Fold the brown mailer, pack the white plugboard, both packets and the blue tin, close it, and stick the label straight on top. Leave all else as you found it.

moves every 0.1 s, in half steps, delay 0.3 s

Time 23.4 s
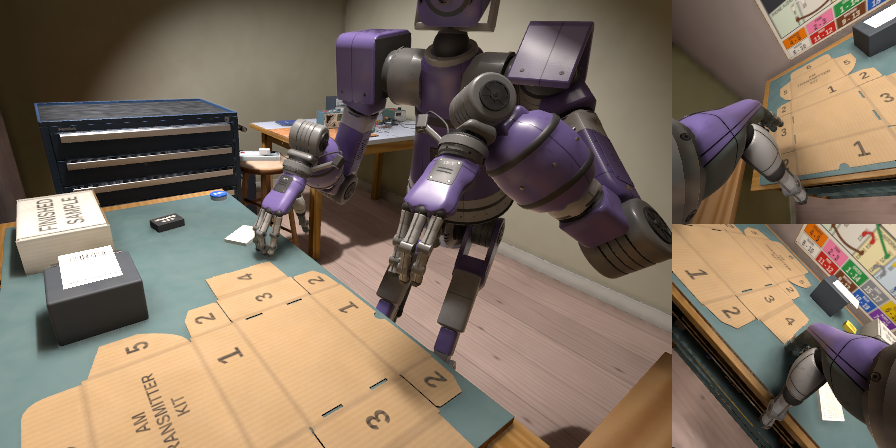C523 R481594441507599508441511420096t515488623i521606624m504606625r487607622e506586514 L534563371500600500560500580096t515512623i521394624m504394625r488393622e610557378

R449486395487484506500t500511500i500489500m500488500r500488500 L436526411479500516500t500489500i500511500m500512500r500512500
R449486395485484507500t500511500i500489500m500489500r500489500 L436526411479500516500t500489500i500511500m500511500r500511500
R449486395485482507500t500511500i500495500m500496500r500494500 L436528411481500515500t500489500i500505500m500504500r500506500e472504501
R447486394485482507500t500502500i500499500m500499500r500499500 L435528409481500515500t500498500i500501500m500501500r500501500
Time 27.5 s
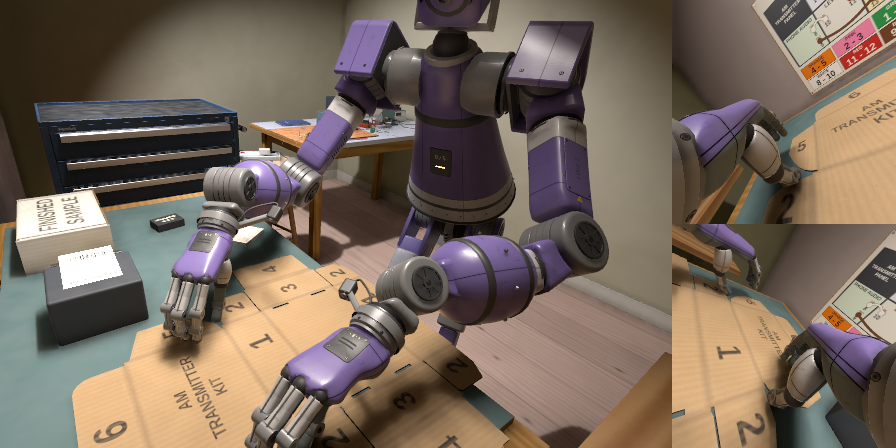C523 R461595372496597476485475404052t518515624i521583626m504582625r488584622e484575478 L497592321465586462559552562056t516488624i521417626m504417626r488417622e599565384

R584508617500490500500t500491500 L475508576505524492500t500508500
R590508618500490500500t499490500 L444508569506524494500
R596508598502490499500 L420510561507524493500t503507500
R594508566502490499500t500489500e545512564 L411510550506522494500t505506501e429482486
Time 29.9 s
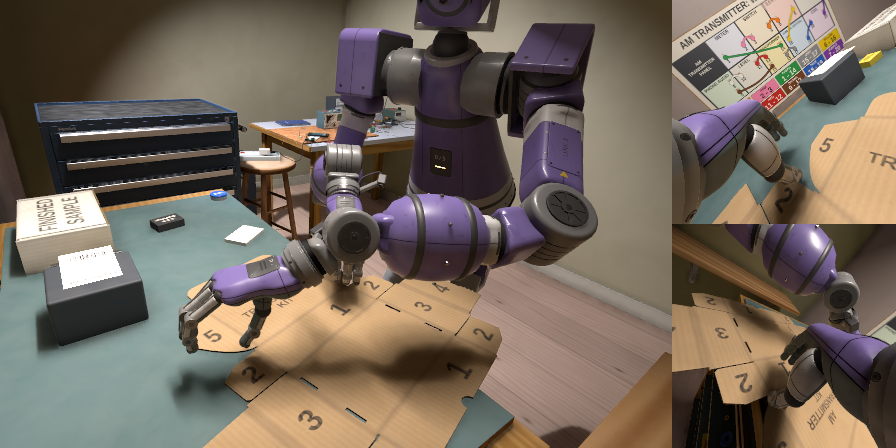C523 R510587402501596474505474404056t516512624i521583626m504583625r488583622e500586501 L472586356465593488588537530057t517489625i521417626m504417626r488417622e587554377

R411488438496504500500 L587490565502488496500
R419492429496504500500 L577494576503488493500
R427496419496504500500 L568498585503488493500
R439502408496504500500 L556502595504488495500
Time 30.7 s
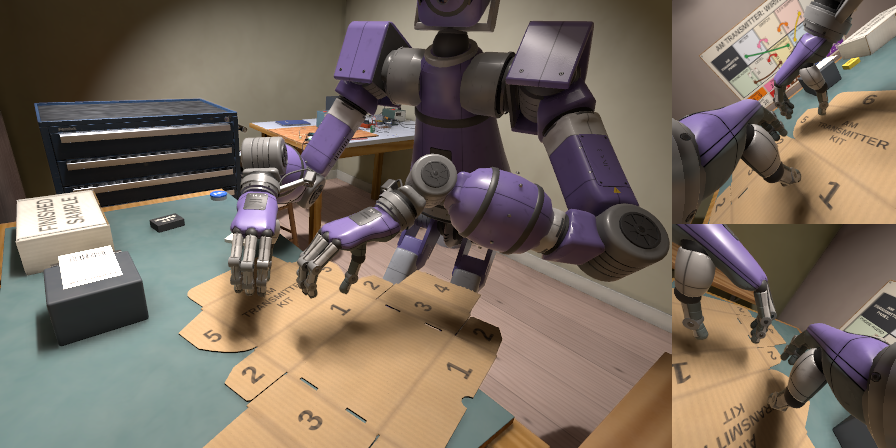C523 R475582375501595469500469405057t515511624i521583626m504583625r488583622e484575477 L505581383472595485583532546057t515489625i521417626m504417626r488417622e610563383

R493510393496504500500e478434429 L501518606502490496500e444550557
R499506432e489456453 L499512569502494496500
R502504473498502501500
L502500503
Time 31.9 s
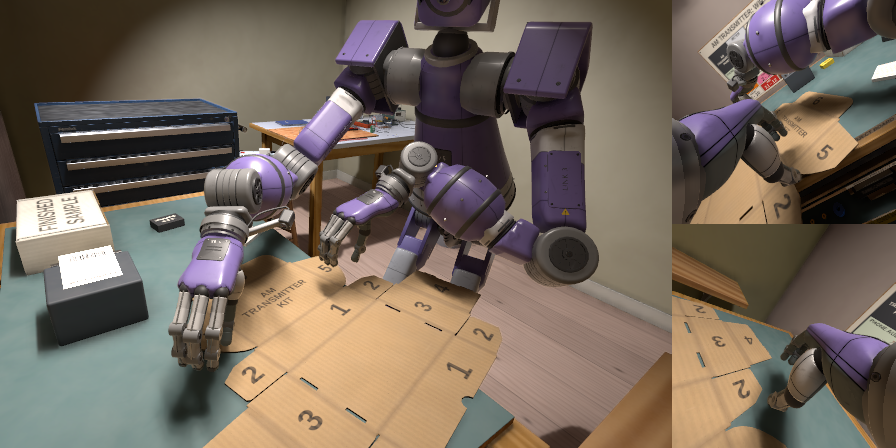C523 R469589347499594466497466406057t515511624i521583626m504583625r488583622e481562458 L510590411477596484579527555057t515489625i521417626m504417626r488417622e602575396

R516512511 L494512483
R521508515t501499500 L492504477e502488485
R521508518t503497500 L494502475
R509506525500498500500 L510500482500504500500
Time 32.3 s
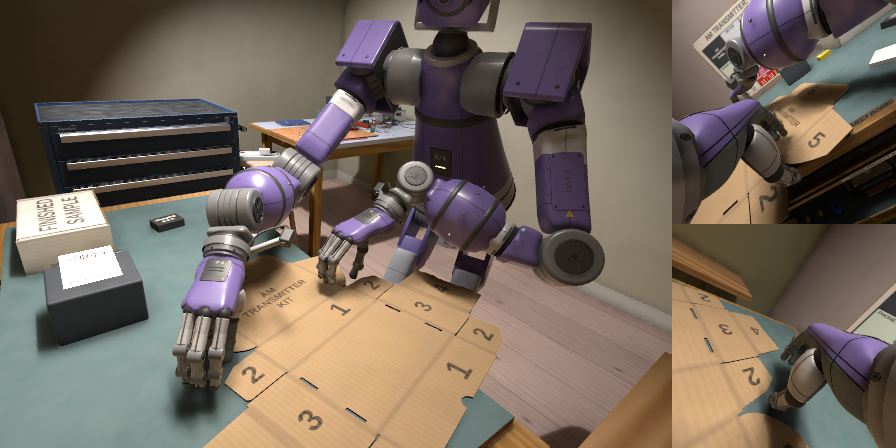C523 R471594348499594466497466406055t513513624i521583626m504583625r488583622e483565460 L509596410477596484579528555057t515489625i521417626m504417626r488417622e605576397

R497506535502494499500t504495501 L529500489500508500500
R489506545503492501500t503493501 L541500490500510500500
R488506552503490501500t501492501 L546500487500512500500
R490506563503488501500t499491500 L552500481500516500500t499500499
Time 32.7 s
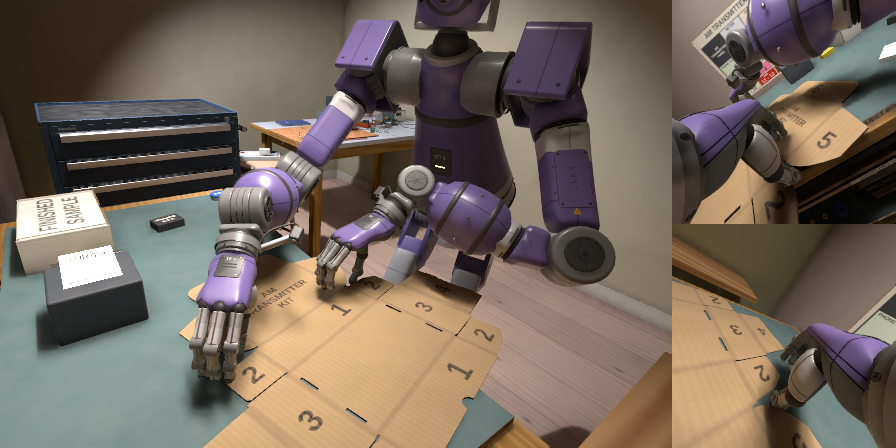C523 R473594353499594466499466406053t516515624i521583626m504583625r488583622e482567465 L511596406477596485580528553057t516489625i521417626m504417626r488417622e609573393

R496508571503486501500t498490500 L557500473500518500500
R504508581504486500500t498490500 L561500468500520500500e587432468
R513508591504484500500t498489500 L562500467500522500500e585422474
R530508607504480500500 L564500473502524499500e585416481
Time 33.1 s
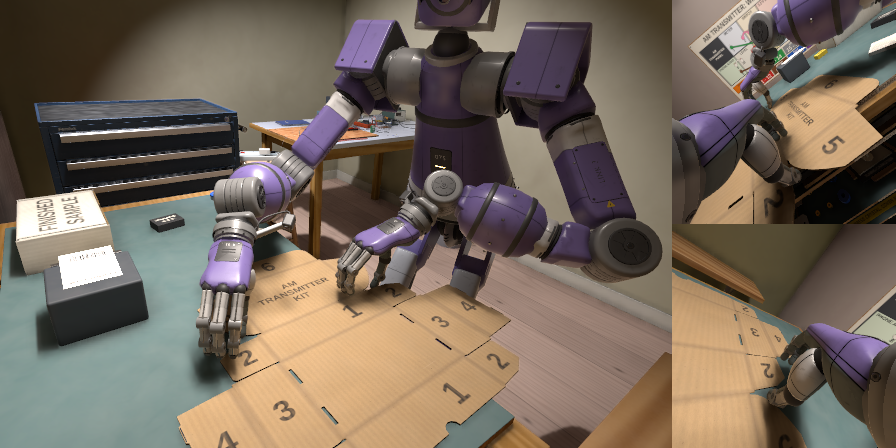C523 R471594365501594467506467406054t517514624i521583626m504583625r488583622e477569475 L521596402475596487585528544057t515489624i521417626m504417626r488417622e624565389

R547508622504480500500t499488500 L565500480502524499500e580414492
R562510631504480500500 L564502481500526500500e571414495
R571510626504480500500t501489499 L554502480500526500500
R570510614507480500500 L537500476500524500500
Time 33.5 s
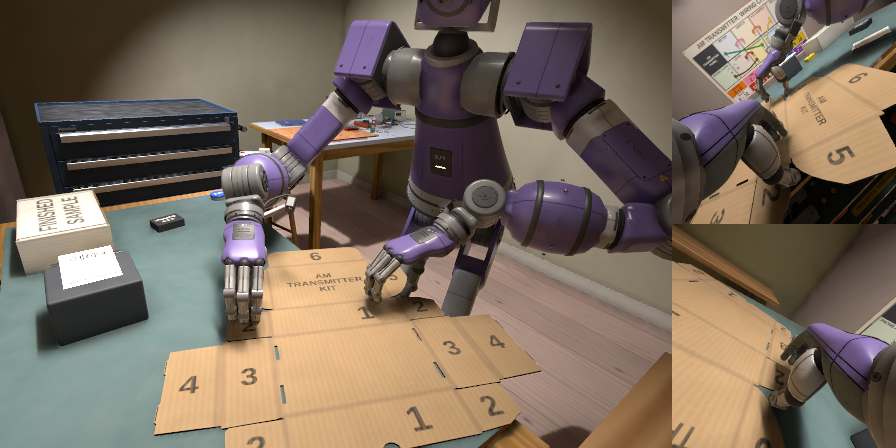C523 R477594385505595469518469407055t514513624i521583626m504583625r488583622e473570495 L535596397474596492592527529057t515489624i521417626m504417626r488417622e642548385

R566510607506480498500t504489500 L520498475500524500500
R551510595506482498500t505490500 L497500488500522500500
R537510583504484500500t506491500 L482500497500518500500
R520510565503486498500 L475500509502516499500
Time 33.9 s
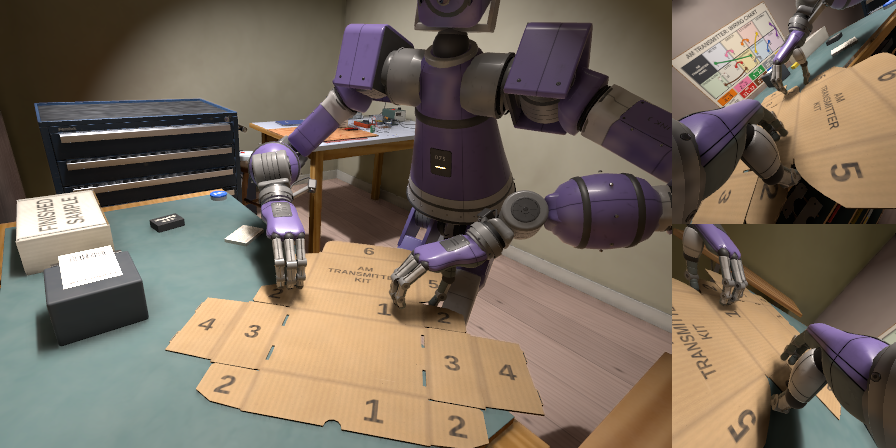C523 R491594409508596472531471409058t511510624i521583626m504583625r488583622e472567516 L543596392473596496595528512058t515490624i521417626m504417626r488417622e650535384

R508510554503488498500t507492500 L475500513500514500500t501499501
R499508546503492498500t508492501 L476500518500512500500
R494508539502494499500 L479500518500508500500t502497501
R497508525t506493500 L486500511500504500500t502496500
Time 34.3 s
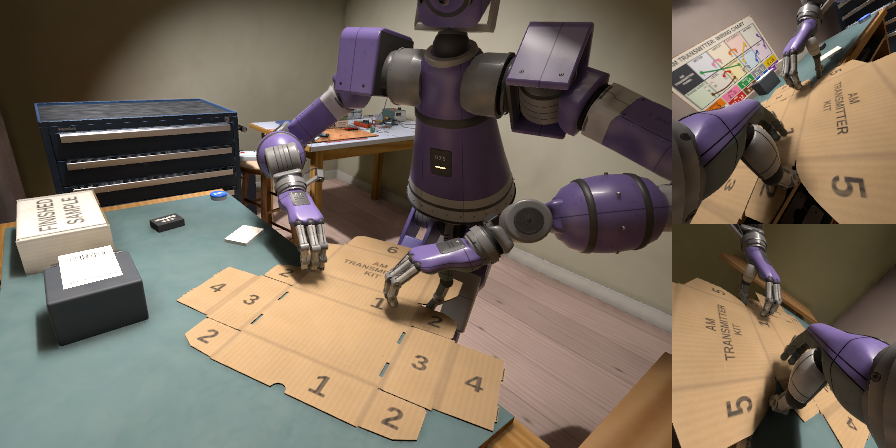C523 R495594422510596475540473412059t513509624i521583626m504583625r488583622e470559528 L539596393472596500596528500059t514491624i521417626m504417626r488417622e646535381

Rt505493500 L494500506500502500500
R500510504 Lt503495500
Rt504494500
Lt503495500
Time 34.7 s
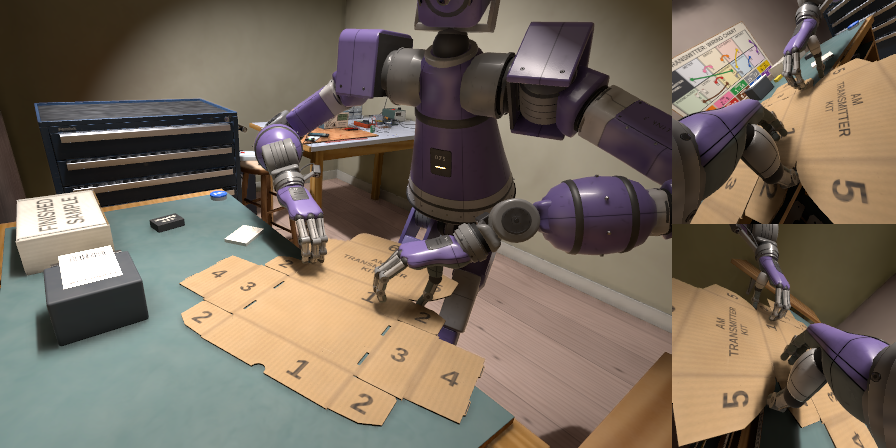C523 R495594427510597476542474413059t516509624i521583626m504583625r488583622e468555532 L536596396473596500596527497059t514491625i521417626m504417626r488417622e643537380

Rt503494500 Le503510508
Rt503494500 Lt503495500e507520515
Lt503495500e508530521
Rt502495500 Le510534522
Lt503494500e509534525
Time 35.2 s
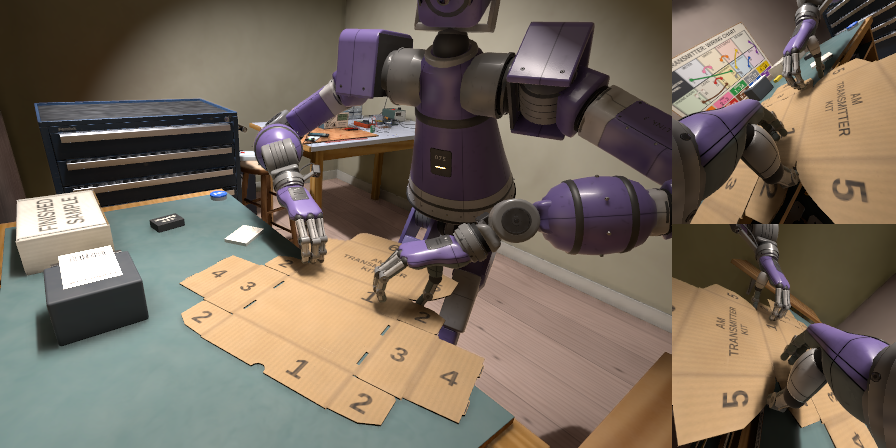C523 R495594427510597476542474413058t516510624i521583626m504583625r488583622e468555532 L536596396473596501596527496059t514491625i521417626m504417626r488417622e643537380

Le508536528
Rt502495500 Le508538531
Le505542535
Rt501495500 Le505546537
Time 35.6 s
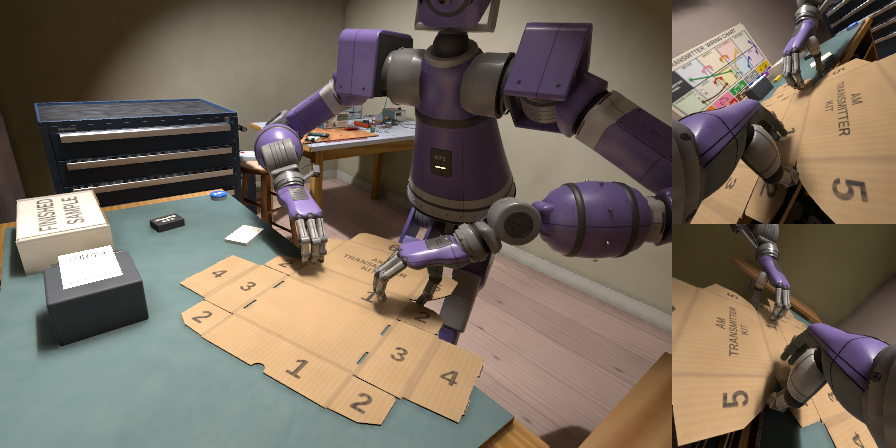C523 R495594427510597476542474413058t516510624i521583626m504583625r488583622e468554532 L536596396473596501596527496058t515490625i521417626m504417626r488417622e646545386

Le502544537
hold
Lt504494499
Rt501496501
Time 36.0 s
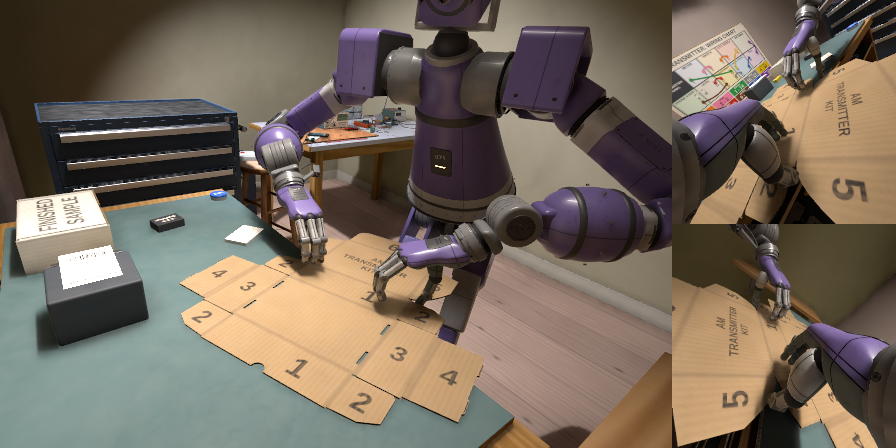C523 R495594427511597476542474413058t516510624i521583626m504583625r488583622e468555532 L536596396473596501596527496058t515490625i521417626m504417626r488417622e647553393

hold
hold
Rt501496500e508510502
R501510502e527532502
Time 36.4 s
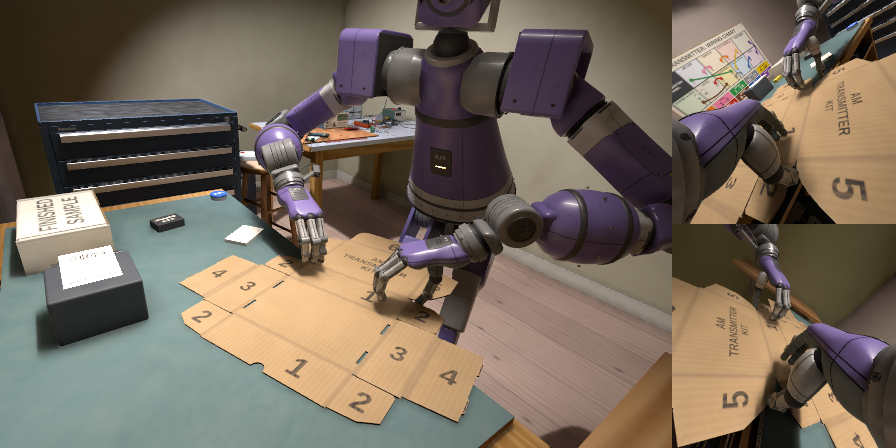C523 R495594427510597477542474413058t515510625i521583626m504583625r488583622e468554532 L536596396473596501596527496057t515489624i521417626m504417626r488417622e647554394

Re549554502
R501510502499498498500e563566498
Re568566492 Lt503495501
Re574566486
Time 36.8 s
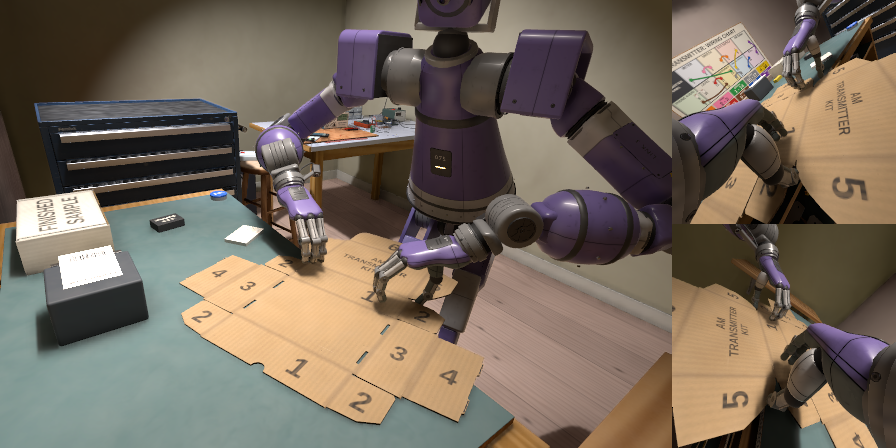C523 R495594427511597477542474413058t515510625i521583626m504583625r488583622e473560532 L536596396473596501596527496057t515489624i521417626m504417626r488417622e647554394

Rt500497500e580566480
Re582562472 Lt502494500
Re584558465
Re586552459
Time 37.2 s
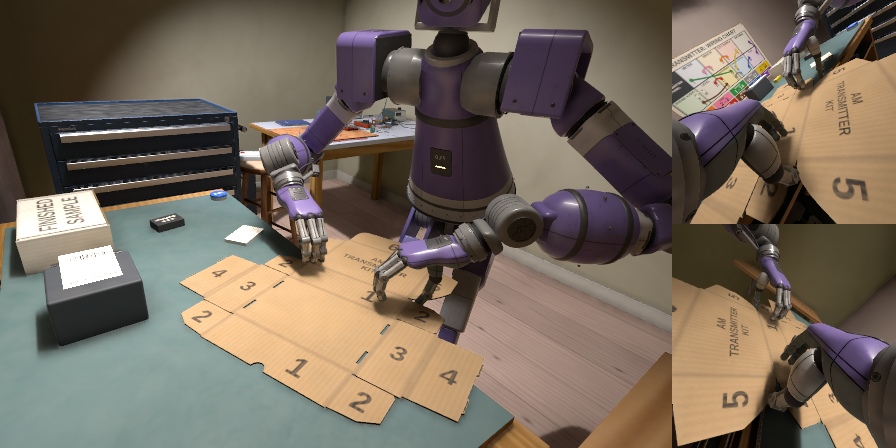C523 R495594428511597477543474413058t515510625i521583626m504583625r488583622e486573529 L536596396473596501596527496057t515489625i521417626m504417626r488417622e647554394

Re581544456
hold
Re526510488
Rt501497500
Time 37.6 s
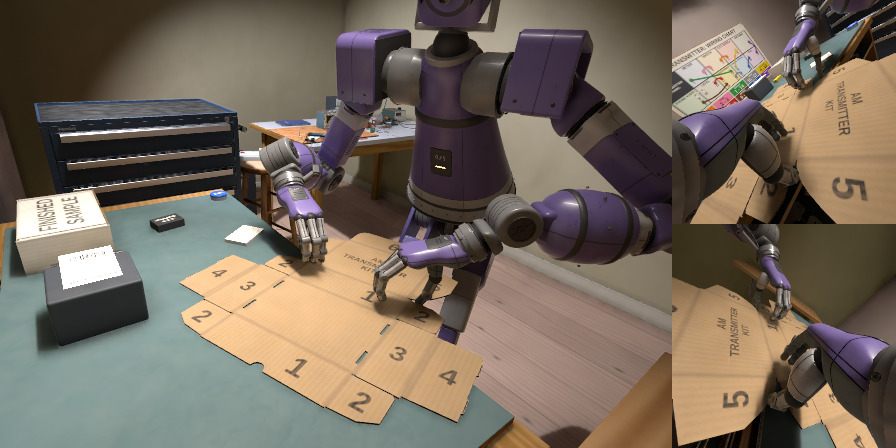C523 R495594428511597477543474413058t515511624i521583626m504583625r488583622e502583520 L536596396473596501596527496057t515489625i521417626m504417626r488417622e647554394

hold
hold
R493502504t501492500i500504500m500504500r500504500 L505494497
R488492508t501485500i500510500m500510500r500510500 L510484494t503495500
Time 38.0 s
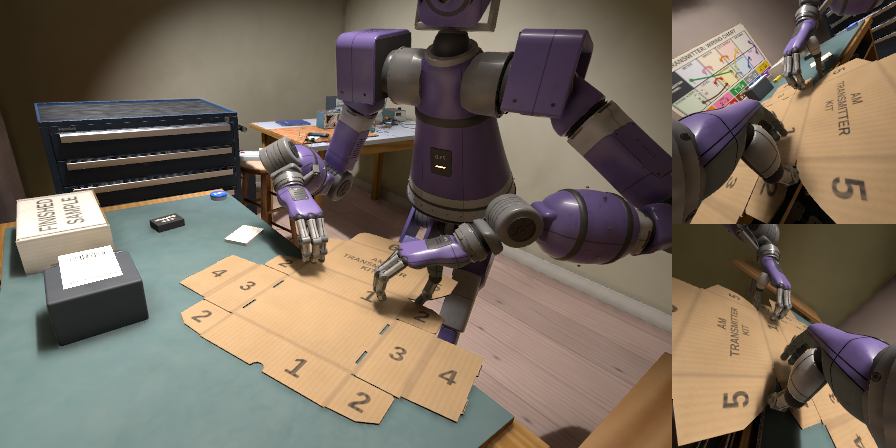C523 R495594428511597477543474413058t515510624i521583626m504583625r488583622e504584519 L536596396473596501596527496057t515489625i521417626m504417626r488417622e647554394

R493468504t501478499i500515500m500514500r500514500 L506462491502496499500
R508448497499496498500t500479497i500517499m500517500r500514500 L494444487502492496500t500500499
R540454489499484498500t500489498i500513499m500514500r500511500 L467452467508476490500t499501500
R573472480499470498500t499498500r500508500e487506458 L441472441515460483500t499502500
R598488471499460498500r500506500e500510448 L422490422519450478500t498503500
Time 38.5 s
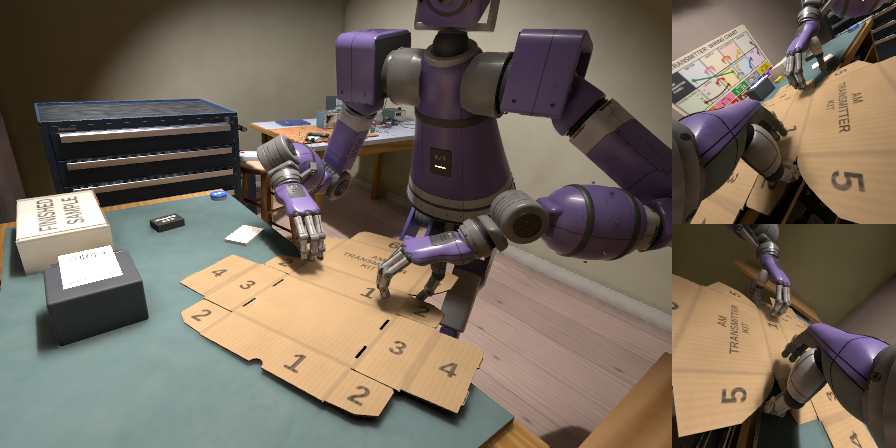C523 R494590428511597476543474413088t516493624i521595626m504595625r487595622e501584518 L537591394473596501596527498053t518485625i521417626m504417626r488417622e647551392

R602494470497458499500i500501500e503510446 L416494416518446476500
R569498482499472498500e503504465 L409496413518442476500t499503500
R527500494499488498500 L407496410520440475500t499502500
L406496408518442476500
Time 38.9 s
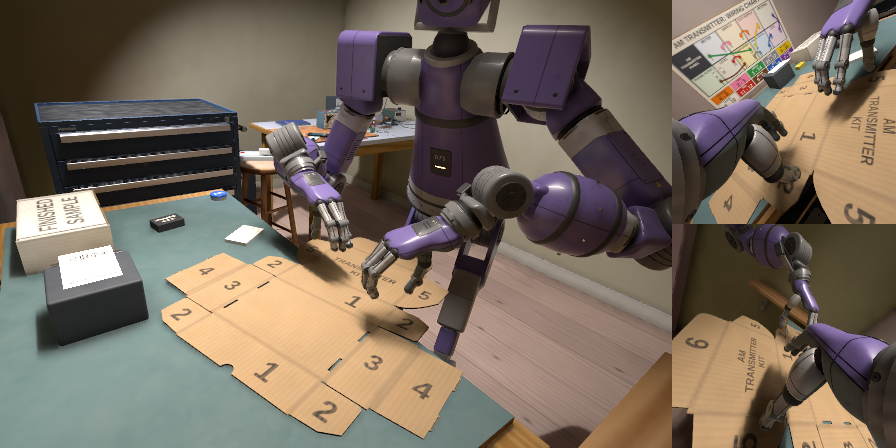C523 R509585424517596479560473425096t515487623i521604625m504606625r487606622e499585508 L525586382484599505595514527055t516487624i521417626m504417626r488417622e625562387

L406500408517444475500
R500500500 L410500408515446476500
L415500412515448479500
R500520500 L441520438512464485500
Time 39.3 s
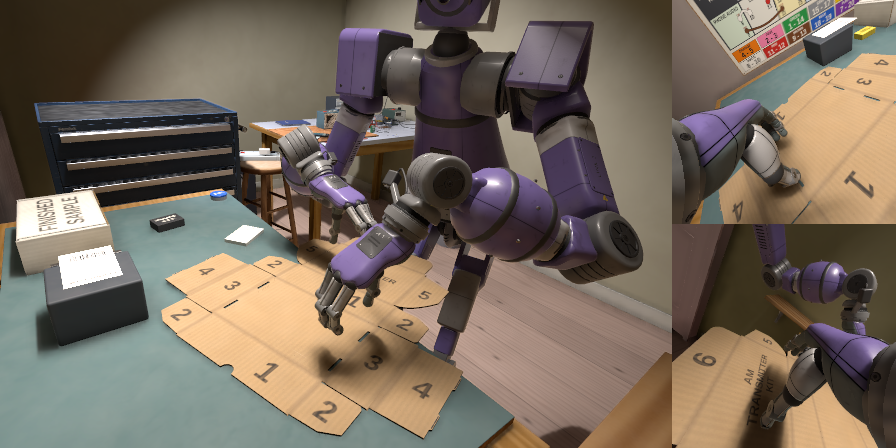C523 R515585423519596480567473431096t515488623i521605624m504606625r487607622e500585506 L507585364497599516577492564057t515489624i521417626m504417626r488417622e593561382

R500546500 L473544472506484491500
R499554498 L496546493
R499544498 L502524499
R499528498 L508508509
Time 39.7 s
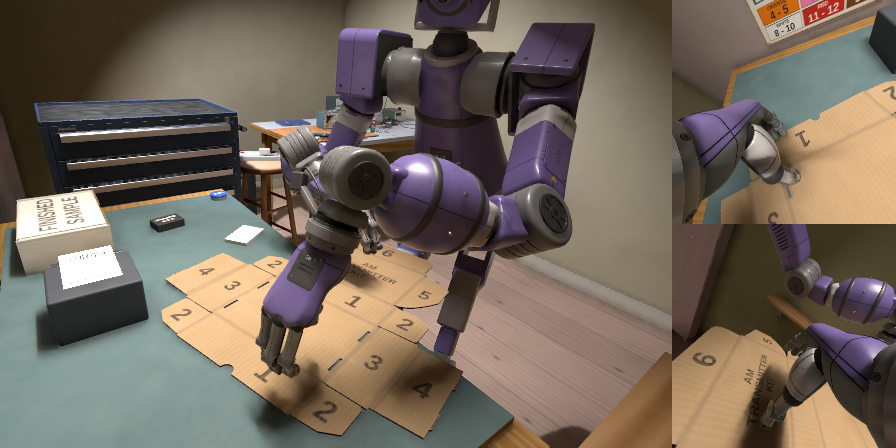C523 R515587422519596480567472431096t515488623i521606624m504606625r487607622e501585509 L492587350505596528552474581057t515489624i521417626m504417626r488417622e571552382

L517504523
L522506531
L522504534m500500499
R494486494500498500500 L517502527
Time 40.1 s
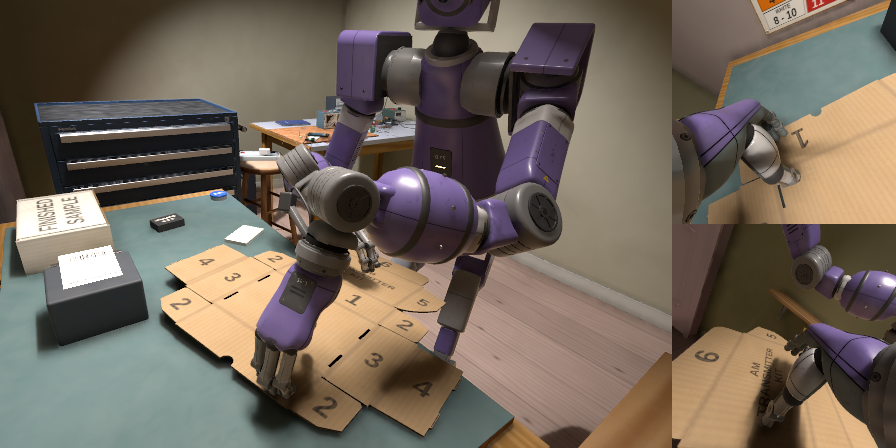C523 R515595422519596480567472431096t515487623i521606624m504606625r487607622e503586511 L492591351505596527552474582057t515489624i521417626m504417626r488417622e572554383

R488464489501498502500e480498465 L511500517
R468460468507492507500e457490433 L503498508
R446476445513484513500e435478402 L502500503
R428490428516478518500e423462388
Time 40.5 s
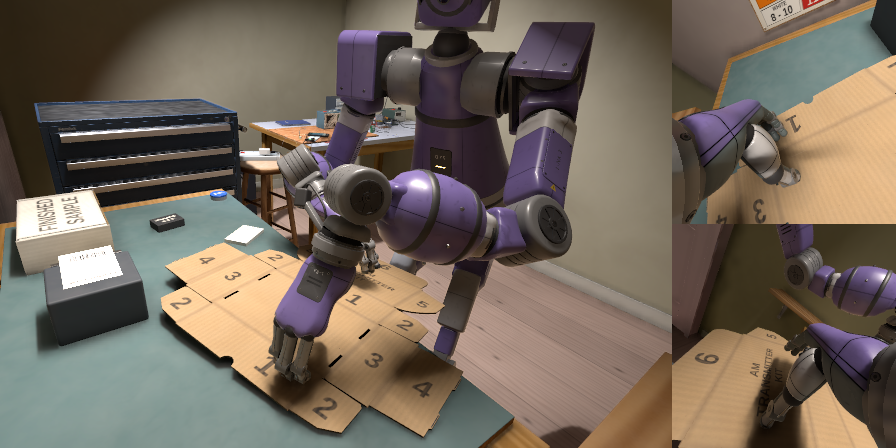C523 R515593422518596481567474431096t515488623i521606624m504606625r487607622e501585508 L497592357505596527552475582057t515489624i521417626m504417625r488417622e578559384

R424496425516478518500e433454391
R426504429515480519500
R433518436511482517500
R451530453508488512500
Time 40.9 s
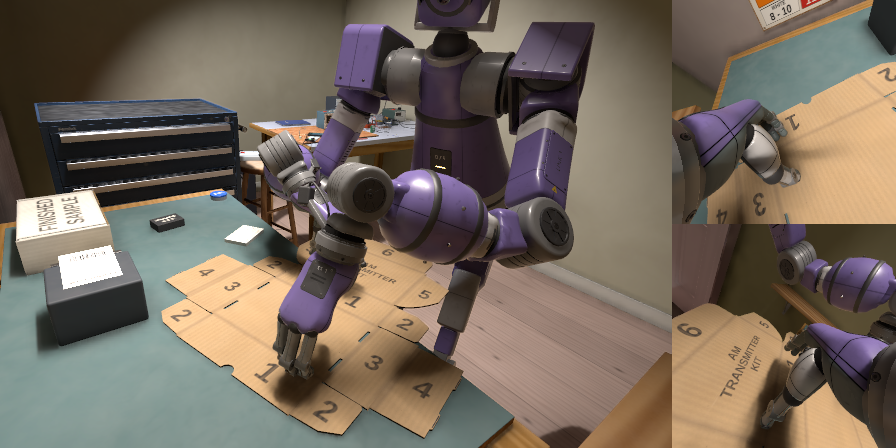C523 R503589410510599492577487438096t515488623i521606624m504606625r487607622e487579486 L497592358505596527552474582057t515489624i521417626m504417625r488417622e578559384

R471536473503494508500
R488538489500498504500
R495538496
R500528500
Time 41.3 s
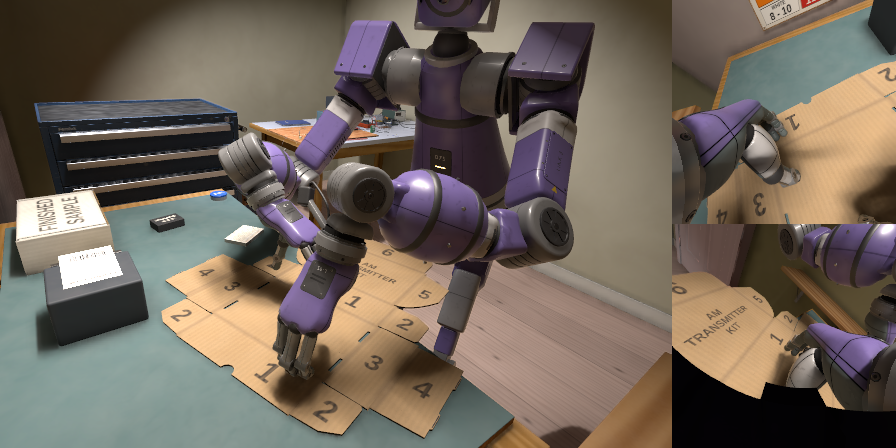C523 R490593399501600500584499446096t515488623i521606624m504606625r487607622e481572475 L497591358505596527552474582057t515489624i521417626m504417625r488417622e578559384

hold
hold
hold
Rm498501502
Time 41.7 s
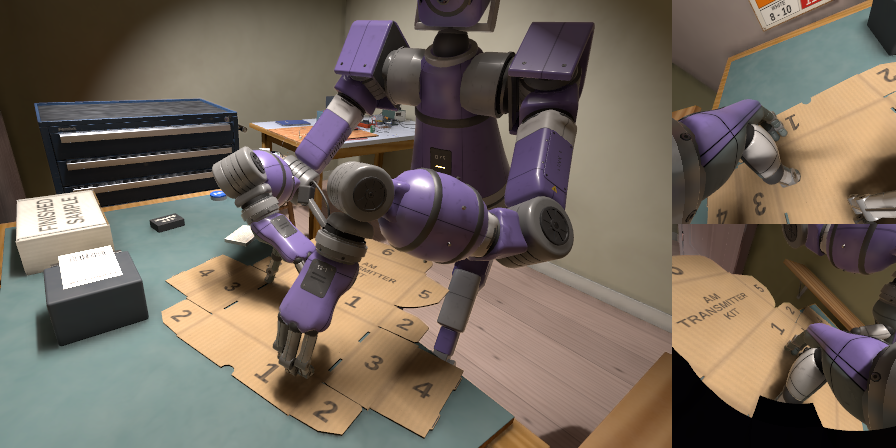C523 R489597398501600498585498447096t515487623i521606624m505606624r487607622e482572476 L497591358505596527552474582057t515489624i521417626m504417625r488417622e578559384

hold
Rt500502501
Rm498501502 L498502497
hold
Rm497501502 L498500497
R501522502
Rt501502501
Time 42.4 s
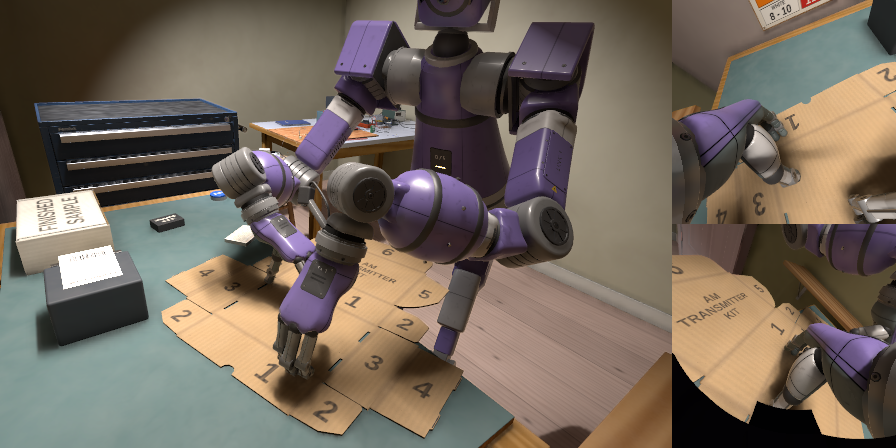C523 R489597398501600497585497447096t515487623i521606624m505606625r487607622e482573476 L497592358505596527552474582057t515489624i521417626m504417625r488417622e578559384

Rm497502502
R501520502 L498502497
R501500502 L470496491500504500500
R502474503507502503500 L435490480498508501500
R513458513503506501500 L417490467498510501500
R528454532497510495500t500499500m501499499 L422500460498508501500
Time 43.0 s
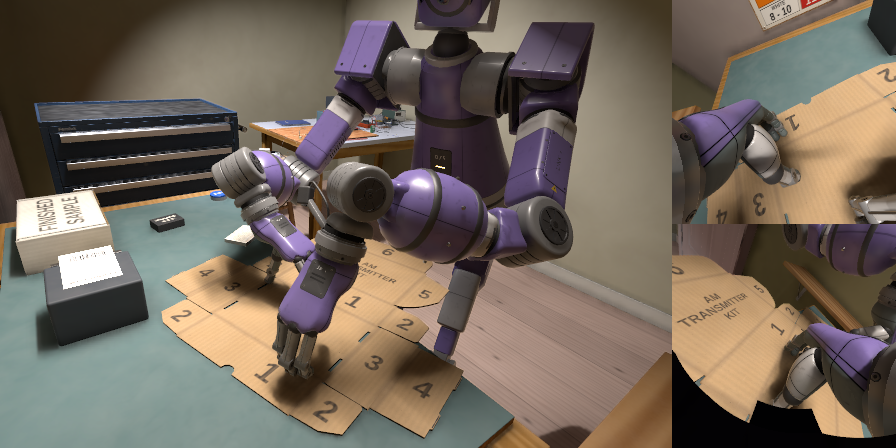C523 R489596398502600497585497447096t515488623i521606624m504606626r487607622e481572476 L497591358505596527552474582057t515489624i521417626m504417625r488417622e576558384

R546470554491514489500m502499499 L447514470
R558482565489516486500e539542575 L475528483
R562488572488518484500m501500499e548544586 L500526500
R562488572486520483500e554540591 L517512515
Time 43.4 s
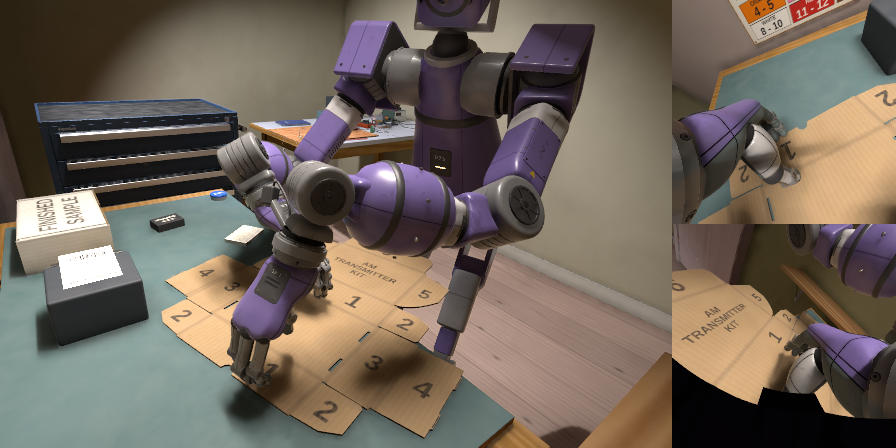C523 R493589403503600497582495443096t516489623i521606624m502607626r487607622e482575481 L481591351506596527557475578057t515489624i521417626m504417625r488417622e561548386

R562490574488520481500e557532597 L527504523498500501500
R559490574489518483500e562524598 L528500522
R540492551492512488500 L530502521m500501501
L532500520
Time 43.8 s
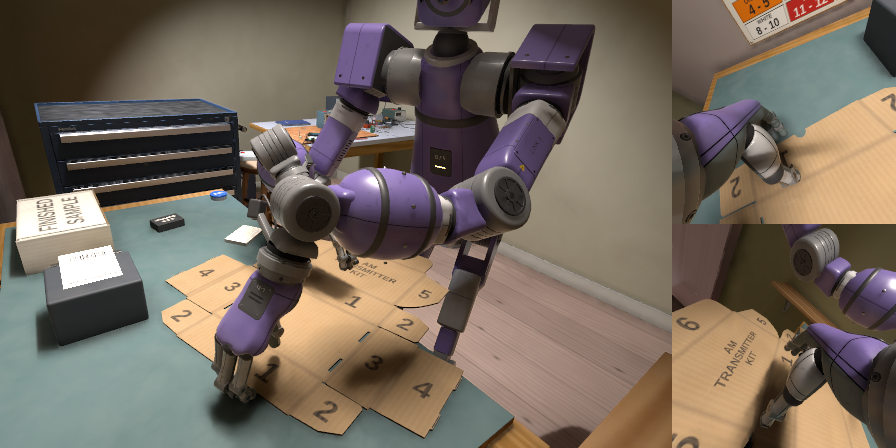C523 R506586417513598485572480434096t516488623i521606624m504607625r487607622e494583500 L482594352506596526557476579057t515489624i521417626m504417625r488417622e564552386

L524488504502494499500
R501502497 L516472480502490499500
L508474479500492500500e502482485
L504488488500496500500
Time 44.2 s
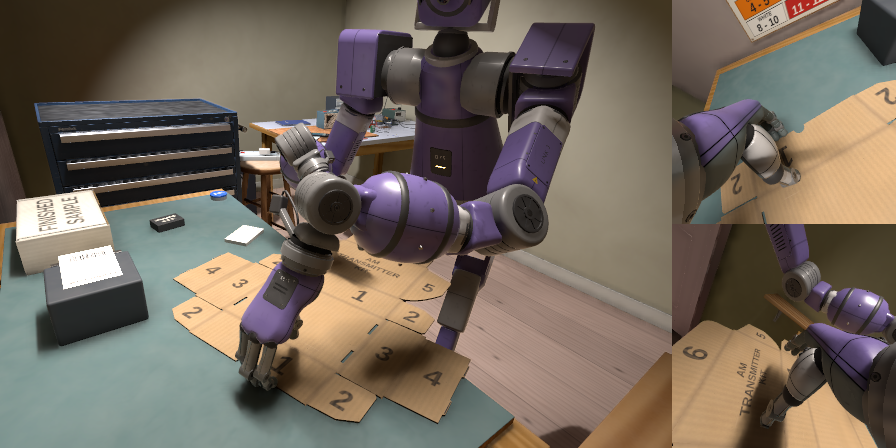C523 R513584425519596480565472430096t516488623i521606624m504607625r487607622e499585509 L488594356505597525557476579057t515489624i521417626m504417626r488417622e570556385

hold
hold
L498500501
hold
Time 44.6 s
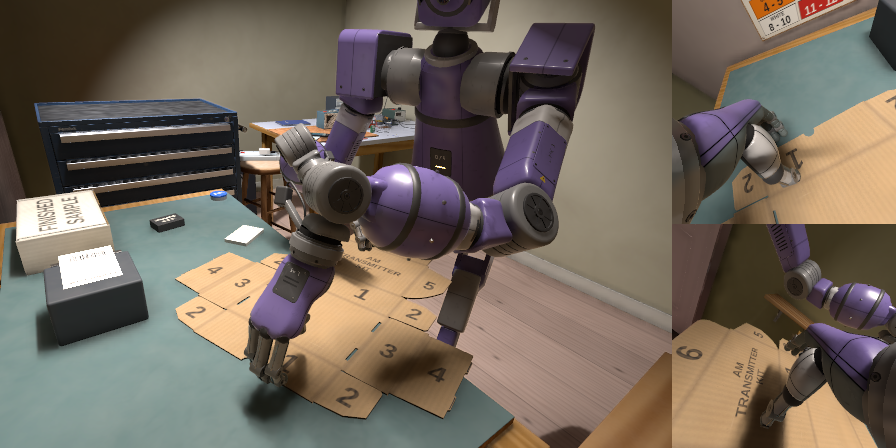C523 R514584425519596480566473430096t516488623i521606624m504607625r487607622e499585509 L490590353504597526553476581057t515489624i521417626m504417626r488417622e571554383

hold
L499500503
hold
hold
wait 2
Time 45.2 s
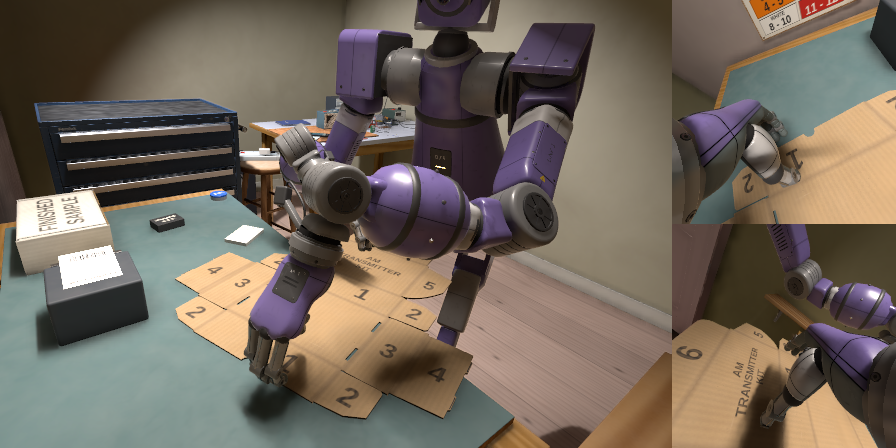C523 R514585425519596480566473430096t516488623i521606624m504607625r487607622e499585509 L489590353504596526553476581057t515489624i521417626m504417626r488417622e571554383

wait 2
R498528501 L494506494502500499500
R498554501 L488510489503500498500
R497556499 L489508490
R498538497
R499522498
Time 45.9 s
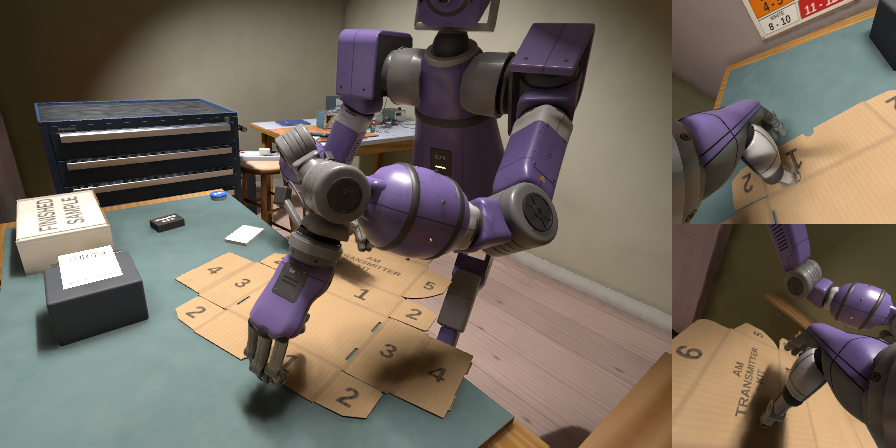C523 R513588425519596480566473430096t516488623i521606624m504607625r487607622e501585512 L489591353505596527553475581057t515489624i521417626m504417626r488417622e569553384

Rt499500500
Rt499500500
hold
L501500502
